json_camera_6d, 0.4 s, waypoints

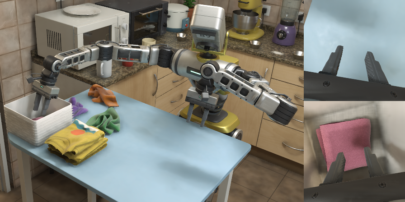R -478 38 1655, -32 92 22, -80 -38 46, 38. L 165 77 1467, -20 91 37, -92 -30 24, 44. Base. Camera 906, 6 -89 -46
{"right": {"position": [-0.478, 0.038, 1.655], "rotation": [-0.507, 0.026, -0.862, -0.801, -0.383, 0.460], "gripper": 0.038}, "left": {"position": [0.165, 0.077, 1.467], "rotation": [-0.328, 0.291, -0.899, -0.922, -0.304, 0.238], "gripper": 0.044}, "base": [0.000, 0.000, 0.000]}

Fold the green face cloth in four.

{"right": {"position": [-0.458, -0.033, 1.628], "rotation": [-0.573, -0.006, -0.820, -0.766, -0.352, 0.538], "gripper": 0.038}, "left": {"position": [0.165, 0.076, 1.467], "rotation": [-0.328, 0.291, -0.899, -0.922, -0.304, 0.238], "gripper": 0.044}, "base": [0.000, 0.000, 0.000]}
